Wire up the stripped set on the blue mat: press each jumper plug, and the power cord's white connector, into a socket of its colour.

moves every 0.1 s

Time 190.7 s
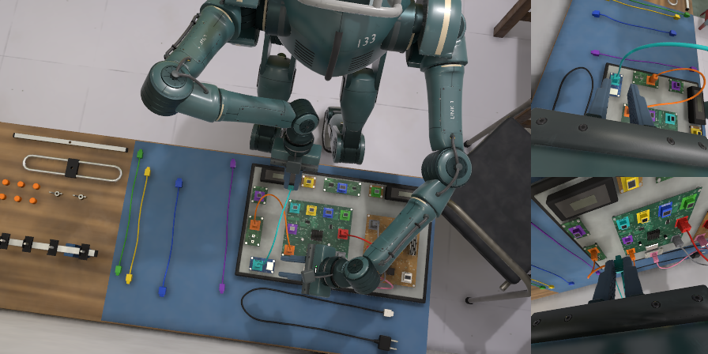C578 R513823308494583444598495482013e451743339 L505818260427567511515500599026e595783311

R512533479486497506500
R506530483489498505500e526521484
R503527489493499503500
R500519495
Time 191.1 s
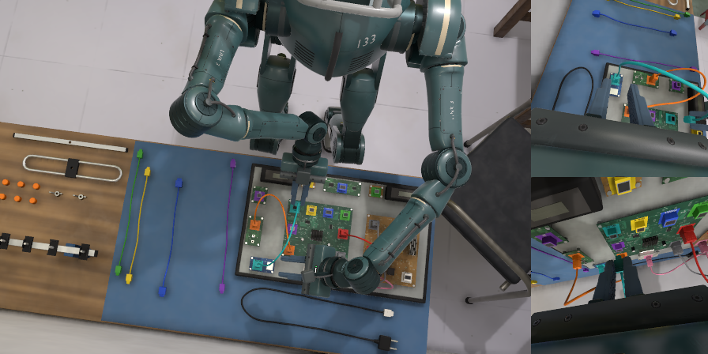C578 R517836301490573432599500486013e462752332 L505819260427567511515500599026e595784311

R500509499499500500500
R500502500
hold
hold
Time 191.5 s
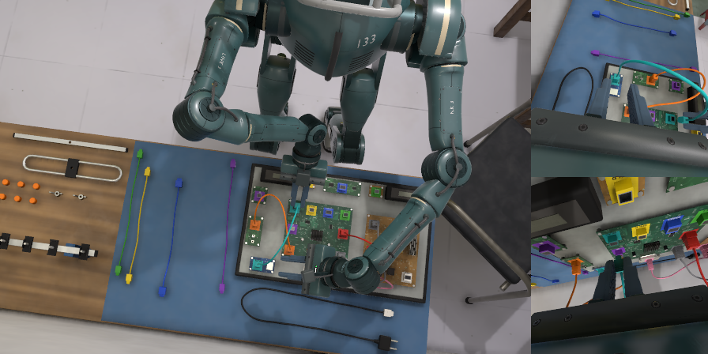C578 R517839300490572431599499486013e463754331 L505818260427567511515500599026e595784311

hold
R498505500
R497509501
R498511501
R499510500500500501500
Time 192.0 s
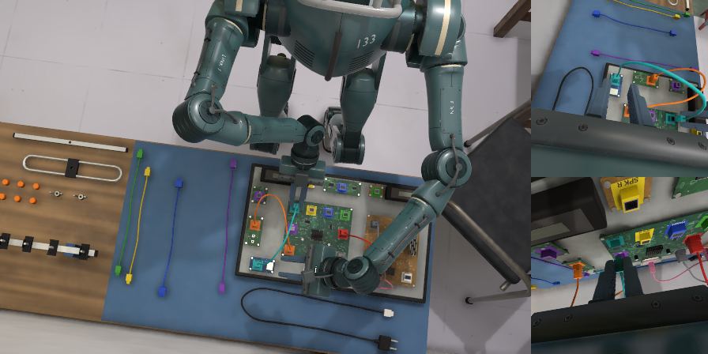C578 R516841301490572431599499486013e463756330 L505818260427567511515500599026e595784311

R500508500
R500506500
R500506500
R500506500
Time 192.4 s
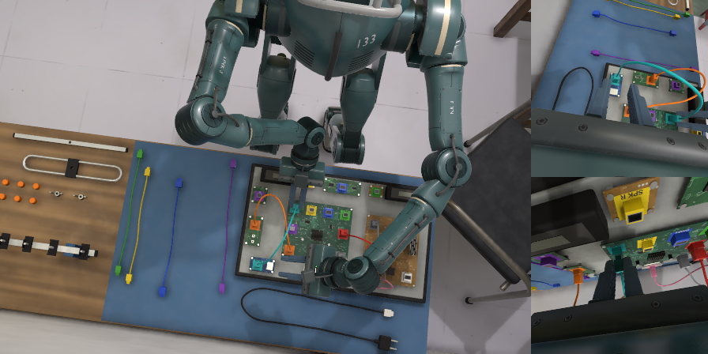C578 R516844300490572431599500486013e463758330 L505818260427567511515500599026e595784311

R500507500
R500508500e503503499
R500509500e504503499
R500511500
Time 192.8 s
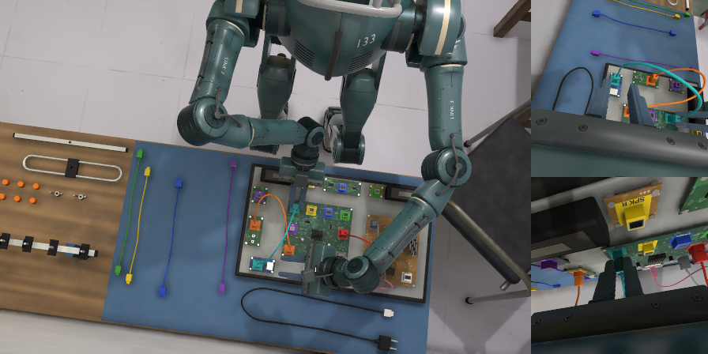C578 R516845301489571431599500485013e465759329 L505818260427567511515500599026e595784311

R500511500
R500513500
hold
hold
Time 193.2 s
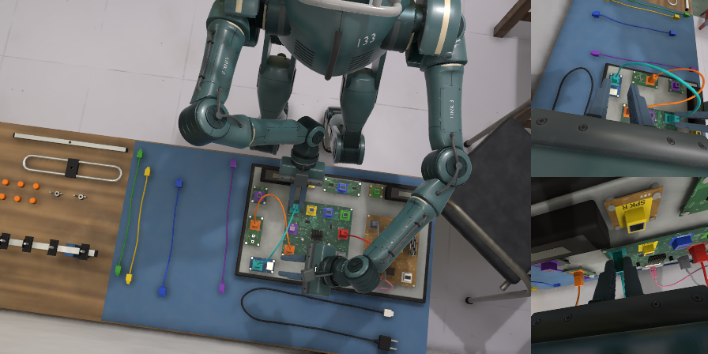C578 R516846301489570429599500485013e465760329 L505818261427567511515500599026e595784311

R500506500502500500500
R500501499501500500500
R500499499500500500500
hold
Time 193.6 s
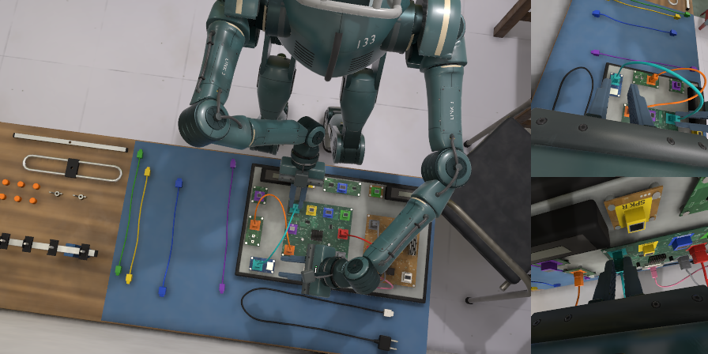C578 R516846301489570430599500485013e465760329 L505819260427567511515500599026e595784311

hold
hold
R500499499500500500512
hold
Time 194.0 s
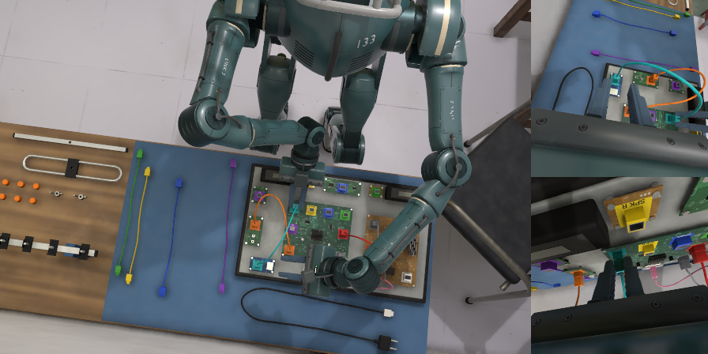C578 R516845300489570430599500485019e465760329 L505818260427567511515500599026e595784311

hold
hold
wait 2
R500499502
R501491509
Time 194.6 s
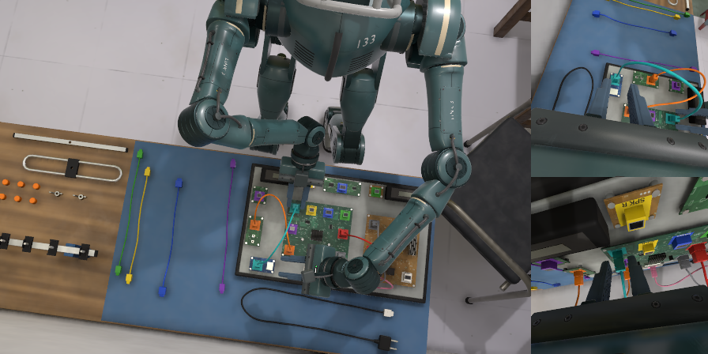C578 R516845301489570430599500485025e465759329 L505818260427567511515500599026e595784311

R503481516e500486502
R504471524503500500500e499477505
R505465531507500499500e495472509
R505461534512500499500e488469513
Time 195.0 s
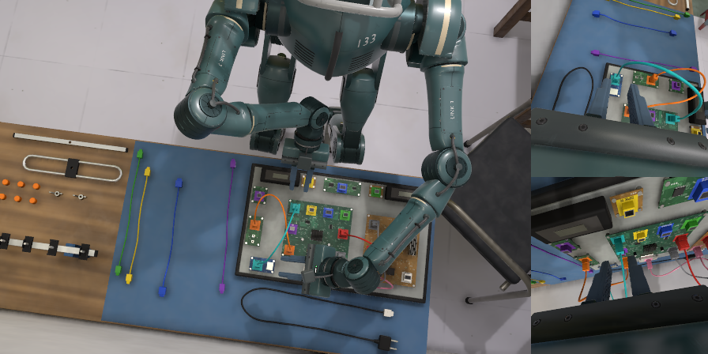C578 R517832312490575434599500485025e464751331 L505819260427567511515500599026e595783311

R505460536517500499500e484469516
R504461535519500499500e481473517
R503464533520500499500e481479516
R503465531521500498500e481484515
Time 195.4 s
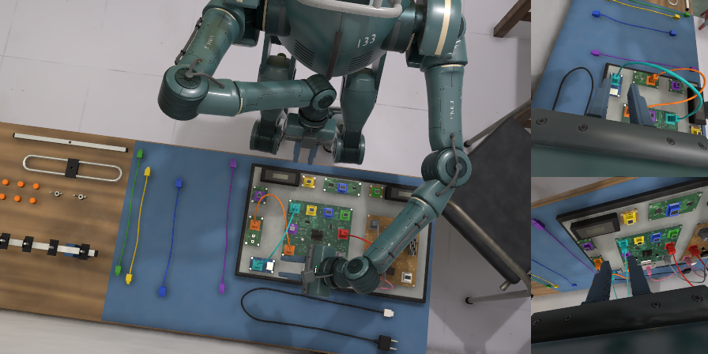C578 R519816326491589456599503486025e457740338 L505818260427567511515500599026e595783311

R502466531521499498500
R500466532521499498500
R497466533521499498500
R488467534521499498500
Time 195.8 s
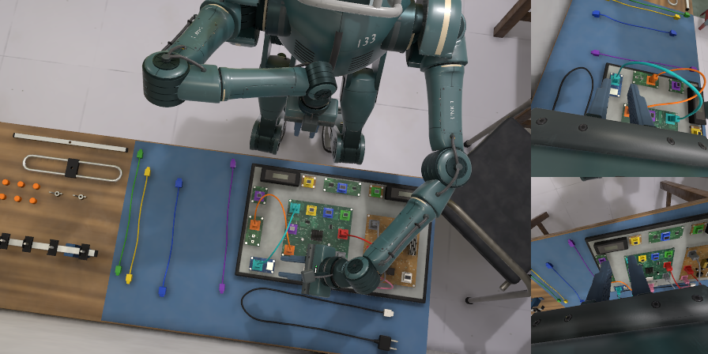C578 R519804337494598479599504488025e449736343 L505818260427567511515500599026e595783311

R476473531520499498500
R463492518520499498500
R454511505520498498500
R453524494520498498500
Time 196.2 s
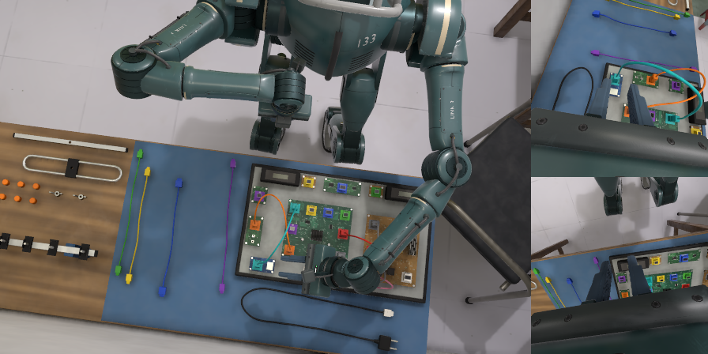C578 R503801345497599511600504492025e433744350 L505818260427567511515500599026e595783311

R457527488520499499500 L500500500
R461529485520499499500
R465529484520499499500
R470532484519499498500
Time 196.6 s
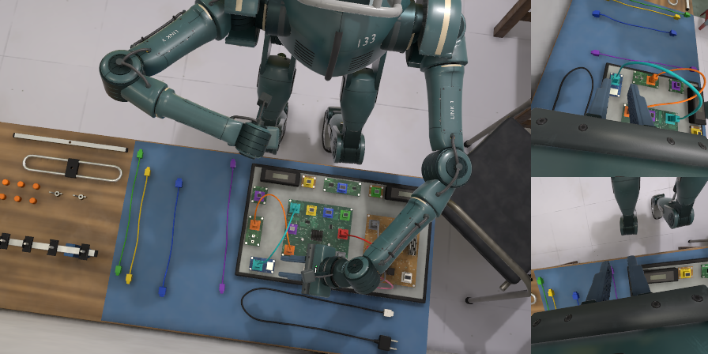C578 R487813339499592539600503494025e423758354 L505818260427567511515500599026e595783311

R475534484519499498500
R478538486519499498500e504523491
R479541487518499498500
R481542489516500498500
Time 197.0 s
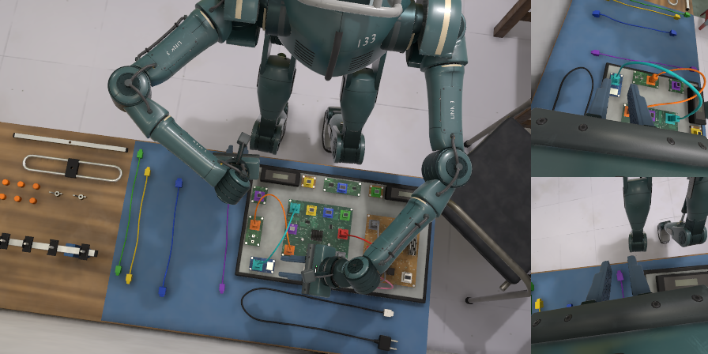C578 R478829334502578562600501496025e424769351 L505818260427567511515500599026e595783311

R484538491513500499500
R490533494509500499500
R494526497506500499500
R498515499
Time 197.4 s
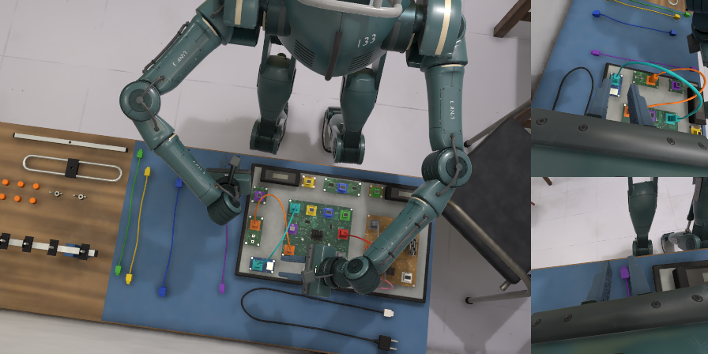C578 R474841332504569572600499496025e428778347 L505818260427567511515500599026e595783311

R499505499
hold
hold
R501508499499501500500
R501516499499502500500
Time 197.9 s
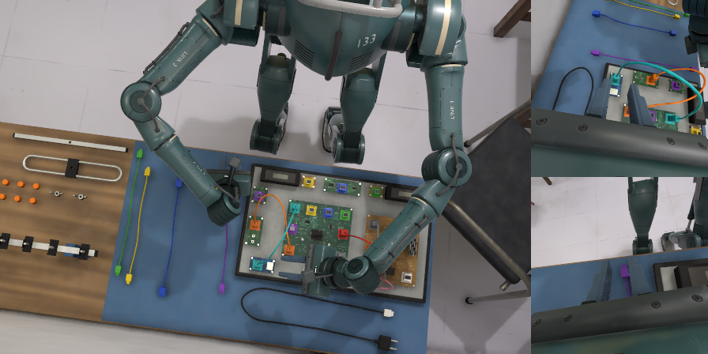C578 R474843331504570571600499495025e428779347 L505818260427567511515500599026e595783311

R501520499
R501518499
R500516500
R500514500499501500500
